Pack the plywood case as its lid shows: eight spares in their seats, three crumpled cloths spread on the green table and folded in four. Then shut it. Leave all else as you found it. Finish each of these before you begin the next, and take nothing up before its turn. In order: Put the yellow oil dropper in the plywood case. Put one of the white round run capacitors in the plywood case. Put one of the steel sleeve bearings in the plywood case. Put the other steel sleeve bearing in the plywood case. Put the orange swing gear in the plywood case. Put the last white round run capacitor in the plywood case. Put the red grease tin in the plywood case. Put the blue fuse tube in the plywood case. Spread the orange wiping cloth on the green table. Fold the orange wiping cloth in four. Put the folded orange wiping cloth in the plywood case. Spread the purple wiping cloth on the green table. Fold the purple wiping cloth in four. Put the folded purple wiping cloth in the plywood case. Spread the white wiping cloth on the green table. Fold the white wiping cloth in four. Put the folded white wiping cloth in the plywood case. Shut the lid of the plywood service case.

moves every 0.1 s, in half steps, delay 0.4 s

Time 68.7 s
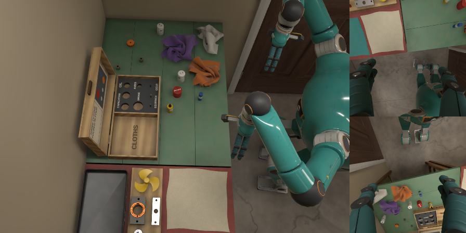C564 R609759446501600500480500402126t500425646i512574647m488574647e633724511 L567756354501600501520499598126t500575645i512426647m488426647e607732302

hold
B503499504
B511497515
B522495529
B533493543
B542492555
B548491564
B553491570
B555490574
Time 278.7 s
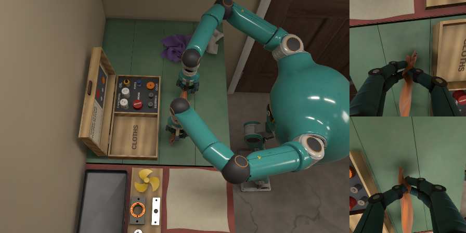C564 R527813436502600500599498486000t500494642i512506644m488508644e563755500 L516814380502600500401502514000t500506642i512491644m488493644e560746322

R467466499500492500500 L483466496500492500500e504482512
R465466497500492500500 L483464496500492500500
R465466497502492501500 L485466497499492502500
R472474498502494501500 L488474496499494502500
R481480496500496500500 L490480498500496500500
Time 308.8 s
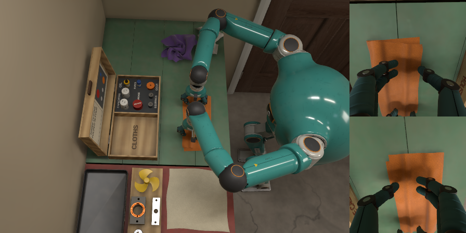C564 R538827425501600499599499487038t500472645i512527646m488527646e559769497 L531828386502600501401501512041t500530646i512472646m488471647e558755318

R525486486497536500500i500502500m500502500 L490488515502534501500t500501500i500498500m500498500
R526488484497536500500t500499500i500501500 L488488514501534498500t500501500
R523488484497534500500t500499500i500501500 L490490515501536498500
R522490483498534499500t500499500i500501500 L492492514503536500500t500501500
R520492482498534499500 L494494515502534501500
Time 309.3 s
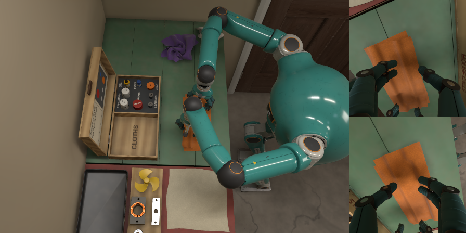C564 R544824422500600497590499456044t500469645i512530646m488530646e559766496 L529824389502600502410501543044t500531646i512470646m488470647e557756321

R518496481500534500500 L496496517500534500500
R513498482499536502500e494490484 L497498518500536500500
R510500482500536500500e496490485 L497500518500534500500
R508502481500534500500e494494484 L500500517500534500500
R507504483500534500500e497498480 L502504518500534500500e495498521
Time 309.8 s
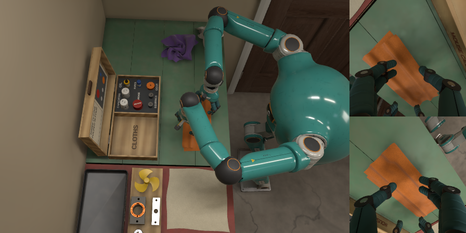C564 R550821417499600496571498430047t500468645i512531646m488531646e558764493 L527822393504600502428501570046t500532646i512469646m488469647e555757325

R505504482498536499500e495494482 L502504518500536500500e496498519
R505506482498536499500 L505506518500536500500
R504508483500534500500 L503506517500534500500
R503508485500534500500 L501508516500534500500
R504510483500534500500 L503510517500534500500
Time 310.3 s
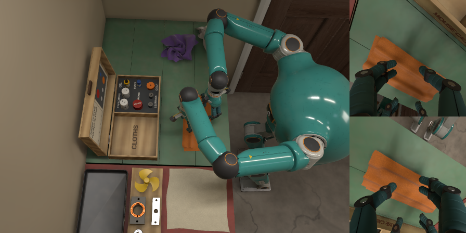C564 R553822413497600497545499410047t500468645i512531646m488531646e557762488 L526822398504600500455502589046t500532646i512469646m488469647e554757331

R504514481500534500500 L505514518500534500500
R504520481500530500500 L506520519500530500500
R500528486500522500500 L505528513500522500500
R499528492500514500500 L503528510502514501500
L500516503502508501500
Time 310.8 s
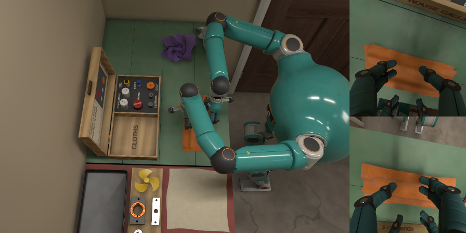C564 R554824408496600498514498401047t500468645i512531646m488531646e555762483 L527824402504600499486502599046t500532646i512469646m488469647e552760335

R500504500499502502500 L500504500500502500500
hold
hold
R497506500 L500506500
R497512500 L499510502
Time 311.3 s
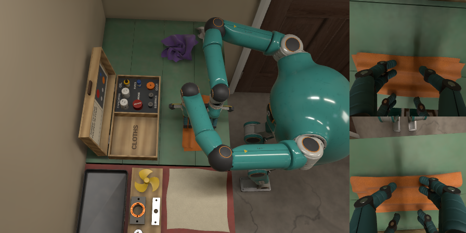C564 R554829405496600499499499400047t500468645i512531646m488531646e554765480 L528830405504600499501501600046t500532646i512469646m488469647e551763337

R496516502 L500516503
R496518502 L500518503
R496518502 L500518503
R497514500 L500512503
hold
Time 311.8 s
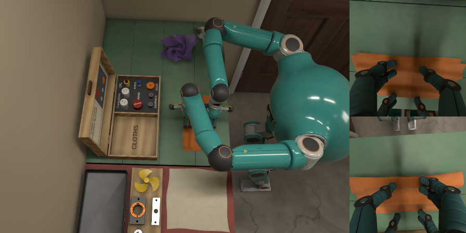C564 R554831406495600498498498400047t500468645i512531646m488531646e554766481 L528831405504600499501501600046t500532646i512469646m488469647e551764337

L500502500
hold
hold
hold
R499504502 L500504500
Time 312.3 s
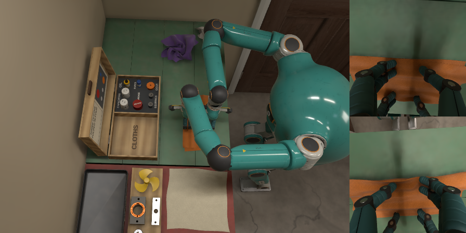C564 R553834406495600498498498400047t500468645i512531646m488531646e554768481 L528834406504600498501501600046t500532646i512469646m488469647e551765338

R499506502 L500506500
R500508500 L500508500
R500508500 L500508500
R500508500t500499500 L500508500t500501500
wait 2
Lm500501500
Rt500507499i500495499m500495499 L500508500t500495499i500504500m500505499
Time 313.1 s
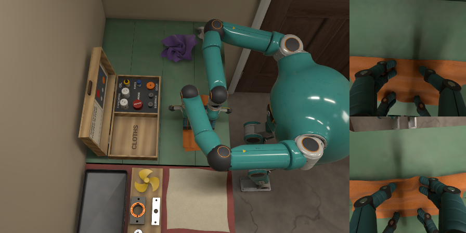C564 R553835406495600499498498400047t500467645i512531646m488531646e554768481 L528835406504600499501501600046t500532645i512468646m488469647e551766338

Rt500514497i500490498m500489498 Lt500490498i500507499m500508498
Rt500519495i500486497m500486497 Lt500486496i500511498m500511497
Rt500517495i500487497m500487497 Lt500486497i500512498m500511498
R500506500t500508499i500492499m500492499
Rt500501502i500497501m500497501 Lt500497500i500504500m500503500
R500504500t500497503m500500502 L500506500t500501502i500502501m500501501
R502506501t500496503i500500503m500501502 Lt500503502i500500501m500499501
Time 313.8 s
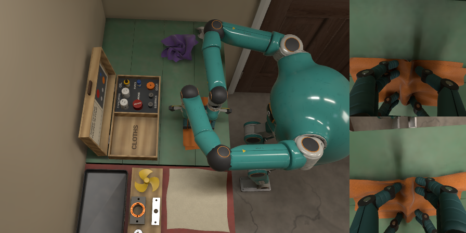C564 R553835406495600498498498400017t500484641i512519643m488518644e554769481 L528836406504600498501502600024t500520642i512477644m488479644e551766338

R500508503 L500506500t500503502i500499502m500499501
Rt500496502i500501502m500502501 L500508500t500503502m500499501
R500508503501500498500t500495502i500504501m500504501 Lt500505502i500497502m500497501
Rt500491502i500507501m500508501 Lt500508502i500495502m500494501
Rt500489502i500510502m500510501 Lt500510502i500493502m500493501
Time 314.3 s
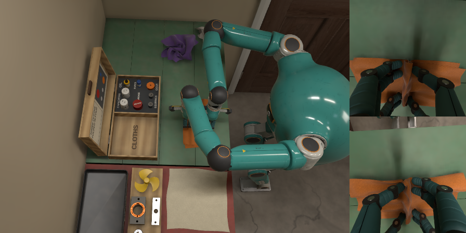C564 R553835406495600498498498400014t500485643i512516645m488515645e554769481 L528836406504600498501502600018t500517643i512481644m488482645e551766338

Rt500488502i500510502m500509501 L500508500t500510502i500493502m500493501
Rt500489502i500509502m500508501 Lt500509502i500492502m500494501
R499508502t500490502i500508502m500506501 Lt500508502i500492502m500495501
Rt500491502i500507502 L500508500t500508502i500492502
R500508500t500495502i500504502 Lt500504501i500496501m500499500
Rt500507499i500495499m500494499 L498508499t500494499i500504500m500506499
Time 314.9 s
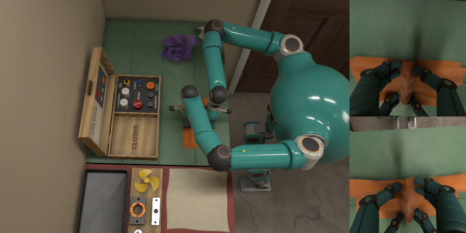C564 R553835406495600498498498400030t500477644i512523646m488525646e554769481 L528835406504600499501501600030t500524644i512478645m488475646e551766338

R499508502t500518494i500486496m500485496 Lt500484495i500512497m500513496
Rt500528489i500479493m500478493 Lt500476491i500519494m500519494
Ri500481494m500481494 Lt500478491i500519494m500518494
Rt500511497i500489498m500489498 Lt500488496i500511497m500511497
R502502501t500501502i500495500m500498501 L500502500t500499502i500503501m500503501
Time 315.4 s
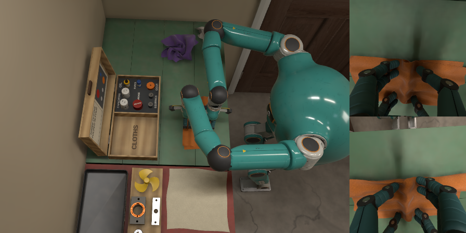C564 R553835406495600498498498400025t500479643i512521645m488522645e554769481 L528835406504600499501501600026t500521644i512478645m488478646e551766338

R502506501t500498503i500498501m500501502 L500504500t500503504i500500502m500500502
Rt500497503i500499501m500502502 L500506500t500504504i500499502m500499502
Rt500496503i500500502m500503502 L500508500t500505503i500498502m500499501
Ri500501502 Lt500504502i500498502m500498501
Rt500495502i500503502m500504501 Lt500506502i500496502m500497501
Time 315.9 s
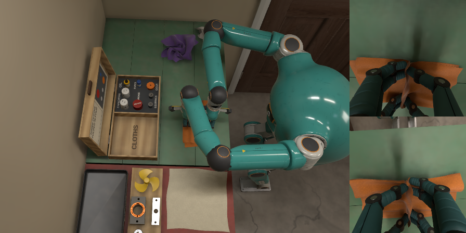C564 R553835406495600498498498400001t500492641i512511643m488510643e554769481 L528836406504600499501501600000t500507640i512490643m488489644e551766338

Rt500492502i500507502m500507501 Lt500509503i500492503m500494502
Rt500490503i500509503m500509502 Lt500511503i500490503m500492502
Rt500490503i500510503m500508502 Lt500511503i500489503m500492502
R500508500t500490503i500510503m500507502 L501508498t500511503i500489503m500492502
R500508500t500492503i500508503m500503502 Lt500507503i500492503m500495502
Rt500493503 Lt500500501i500498501m500501500
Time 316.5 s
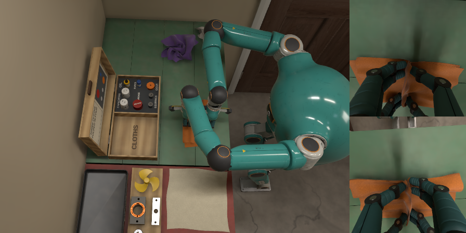C564 R553835406495600498498498400010t500487643i512512644m488515645e554769481 L528836406504600499501501600009t500513643i512488644m488486645e551766338

Rt500500501i500501501m500499500 Lt500491498i500506499m500508498
R500508503t500506498i500495499m500495498 L500510497t500484494i500512497m500514496
Rt500511496i500491497m500491497 L500508497t500480491i500516495m500516494
Rt500517493i500486495m500486495 Lt500484492i500514495m500514494
Rt500518491i500485494m500485494 Lt500490496i500509497m500510496
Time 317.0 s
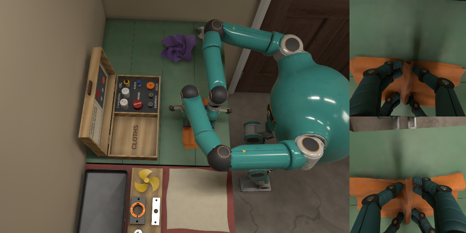C564 R553835406495600498498498400019t500482645i512517646m488519647e554769481 L528835406504600499501501600016t500517644i512484645m488483646e551766338

R500504500t500518491i500485494m500485494 L500506500t500492497i500508498m500508497
R500504500t500514493i500487496m500489496 Lt500493498m500507498
R500506500t500511495i500490497m500492497 L500508500t500494498i500507499
Rt500509497i500491498m500493498 Lt500495499i500505499m500506498
R499508502t500507498i500494499m500496499 Lt500498500i500504500m500504499
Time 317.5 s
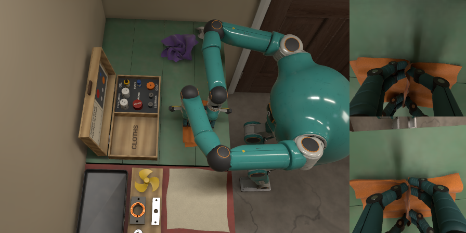C564 R553835406495600498498498400000t500493641i512509643m488508643e554769481 L528836406504600499501501600000t500507641i512492643m488491644e551766338

Rt500508497i500493498m500495498 Lt500497500
Rt500510495i500491497m500493497 L500508500t500493497i500507498m500507497
Rt500513494i500489496m500490496 Lt500490496i500509497m500510496
Rt500520489i500483493m500484493 L500508500t500483491i500515494m500516493
R499506502t500523486i500481491m500482491 Lt500479488i500519492m500519491
Rt500524485i500479490m500481490 Lt500477486i500521490m500521489
R500508500t500525484m500480490 Lt500476485i500522489m500522489
L500508500
Ri500479489
Lm500522488
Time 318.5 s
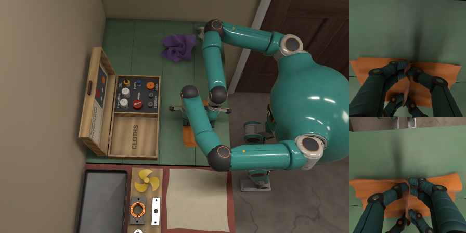C564 R553835406495600498498498400000t500493642i512508644m488508644e554769481 L528836406504600499501501600000t500506642i512492644m488492645e551766338

Lt500476484
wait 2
R500492503 L500494500
R499476502 L500478500
R498458499500498500500i500478489 L498458499
R498446499 L498446496500498500500
R497442500500496500500 L495442497500494500500
R496442502500492500500 L493442495500492500500
R494444501500492500500m500481490 L493442495500492500500
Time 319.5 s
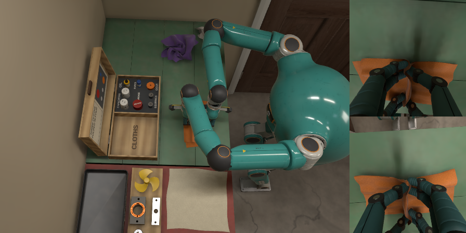C564 R553831406496600498499498400000t500494642i512507644m488506644e554767481 L528831406504600498501502600000t500506642i512493645m488493645e551764337

R493444500500492500500e507466500 L493444493500492500500
R489448502501490498500 L492450490498490499500
R485454504501484498500 L490456486498484499500
R482466505500476500500 L489466485500476500500
R482474502500470500500 L489472485500470500500
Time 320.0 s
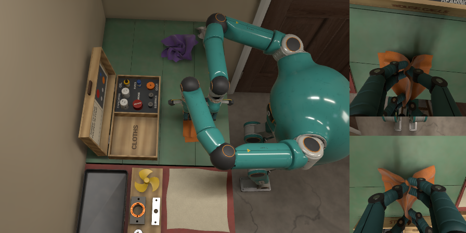C564 R551815406495600498505498400000t500494642i512507644m488506644e556759482 L527816404504600499494501600000t500506642i512493645m488493645e553756336

R482478502500468500500 L490476483500468500500
R480478503500466500500 L490478483500466500500
R479480505500466500500 L488480482500466500500i500521489
R478480504500466500500t500524484 L488480482500466500500e507484490
R476480503500466500500 L489480480498466499500e510480490
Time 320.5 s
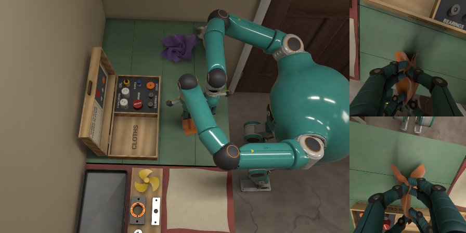C564 R547806407497600497527498404000t500494642i512507644m488506644e556756482 L524806400504600500472502596000t500506642i512493645m488493645e554752334

R476480503502466501500 L488480479498466499500
R476482503502468501500 L488482479500466500500
R476484503500468500500 L489484480500466500500
R474486502500466503500 L490486483500468503500
R474488499502466504500 L492488484501468506500
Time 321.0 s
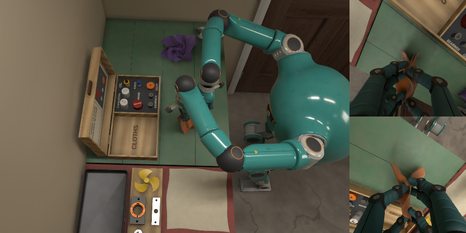C564 R541800408498600496556498417000t500494642i512507644m488506644e556755482 L521801395505600501444502582000t500506642i512493645m488493645e556748331

R474488499503466507500e500492490 L493490485501466506500
R474490499503466507500e500494493 L493490485502466504500
R471492499503468507500e498498489 L492490487504468505500
R471494496502468504500e498500489 L494492488503468507500
R471492496502468504500 L492492487503466507500
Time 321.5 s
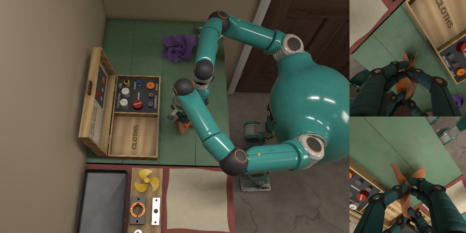C564 R534796408497600496579500439000t500494642i512507644m488506644e556755480 L519797391501600502421500561000t500506642i512494645m488493645e558745327

R472494498503466507500 L494492488504466505500
R471494496503466507500 L493494485502468504500
R470492498503466507500 L493492485501468506500
R470492498503468507500 L494492488503466507500
R472494498503468507500 L494492488503468507500
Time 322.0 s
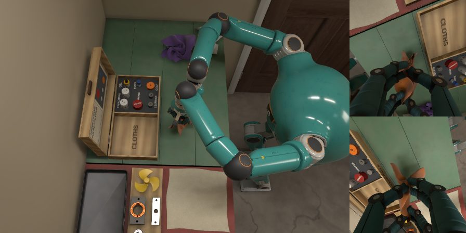C564 R526794407493600497594505466000t500495642i512507644m488506644e556755477 L517795387495600505406494534000t500505642i512494645m488493645e560743323

R478496497502474504500 L495494489502474504500
R484496498502482504500 L496496492500482503500
R490498500500490503500 L498498496500490500500
L500500500500496500500
Li500521489
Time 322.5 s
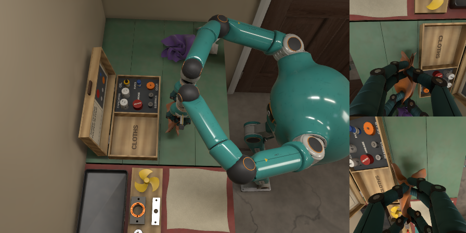C564 R519793406489599496599511494000t500495642i512507644m488506644e555755474 L515793384489599504401489506000t500505642i512494644m488494645e562742320

L500500500
hold
hold
hold
hold
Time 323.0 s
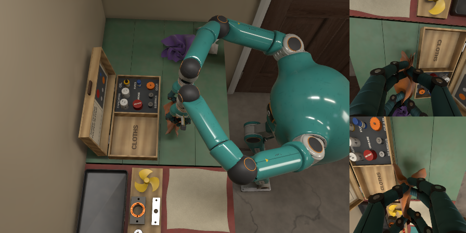C564 R517792406488599495599512498000t500495642i512507644m488506644e555755474 L514793383488599504401488501000t500505642i512494645m488494645e563741320

hold
hold
hold
hold
hold
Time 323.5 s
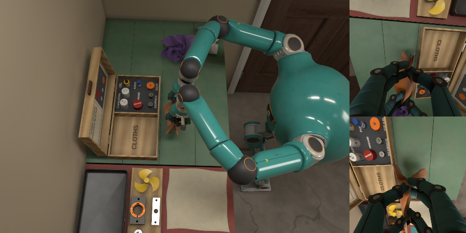C564 R517792406488599495599512498000t500495642i512507644m488506644e555755474 L514793383488599504401488501000t500505642i512494645m488494645e563741320

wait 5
B501500500
B502501501
R500500500 B503502501
B504502502
B505502502
B506502502
B507502502
B508503502
B508503503
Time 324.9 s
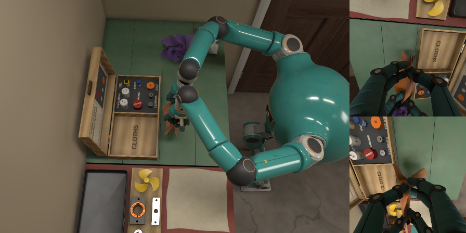C564 R516792405488599495599512499000t500495642i512507644m488506644e553755472 L513793382488599504401488501000t500505642i512494645m488494645e561741319

B508504503
B509504503
B510504503
B510504504
B510504504
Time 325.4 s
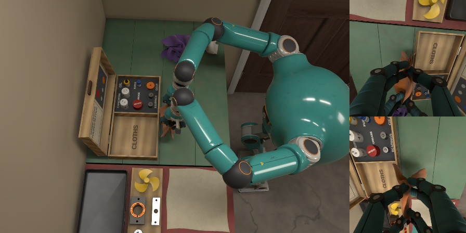C564 R512792402488599495599512500000t500495642i512507644m488506644e548755470 L509793379488599503401488500000t500505642i512494645m488494645e558741316

B510504503
B510504503
B510504503
B510504504
B509504504
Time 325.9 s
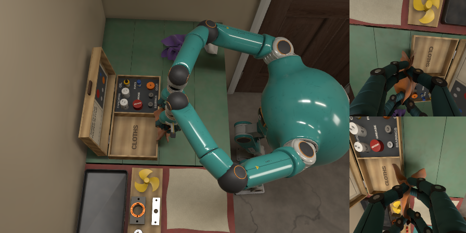C564 R506792398488599495599512501000t500495642i512507644m488506644e542755466 L504793375488599503401488498000t500505642i512494645m488494645e554741313

B509503503
B508503503
B508503503
B508503503
B507503502
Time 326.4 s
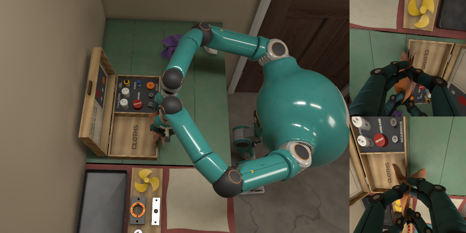C564 R501792394488599495599512502000t500495642i512507644m488506644e536755463 L499793371488599503401488497000t500505642i512494645m488494645e550741310

B506503502
B505502502
B504502501
B503501501
B502501501
